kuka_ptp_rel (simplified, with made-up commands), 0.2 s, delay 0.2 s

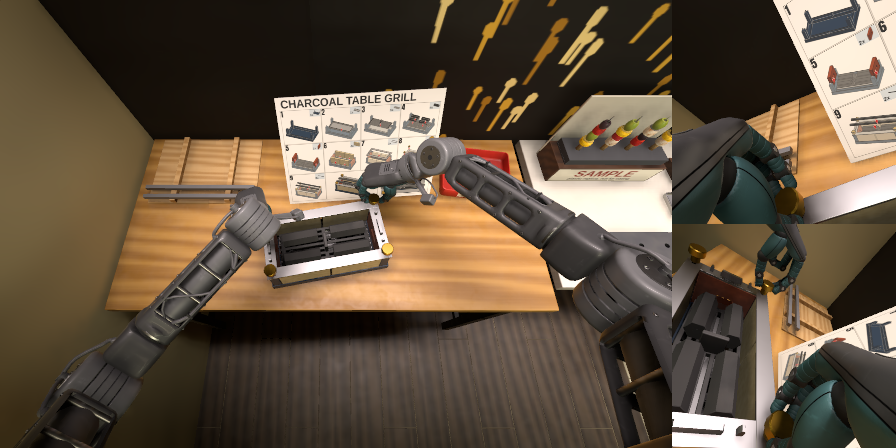R joints 61 30 -80 68 99 -49 -52, 599 -92 131, 0 1 -100, 25 97 1, 20, tips 14 28 124, 24 64 126, 6 64 125, -10 40 63. L joints 20 26 -40 102 -2 -85 65, 544 181 132, 2 2 -100, -91 -42 -3, 22, tips 16 -27 124, 24 -64 126, 6 -64 125, -10 -40 66. Torso joints 723. Base. Head 1 66. Camera 219 1 824, 40 0 -91, 1 -100 0

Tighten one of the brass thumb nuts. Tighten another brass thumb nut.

R: PTP_REL {A1 -0.44, A2 1.47, A3 -1.08, A4 5.63, A5 -18.46, A6 1.45, A7 27.60}
R: GRIP(5.5)
R: SET_index({index_x 0.0, index_y -1.2, index_z -1.0})
R: SET_ring({ring_x 0.0, ring_y 0.5, ring_z -1.9})
L: PTP_REL {A1 1.25, A2 4.84, A3 -1.15, A4 0.10, A5 9.67, A6 8.43, A7 -11.09}
L: GRIP(5.4)
L: SET_ring({ring_x 0.0, ring_y 0.1, ring_z -2.8})
